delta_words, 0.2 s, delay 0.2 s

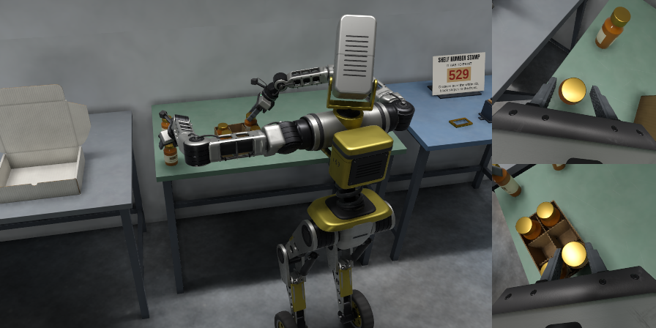R 27 1044 1760, -58 81 7, 11 -1 99, 42. L -308 1078 1587, -34 79 52, 84 0 55, 64. Base. Camera 1174, 0 60 80, 100 -1 0

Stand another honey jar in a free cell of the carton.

R right 1 down 30 near 1 tipaway 0 close 11 L right 0 close 33 B500500500
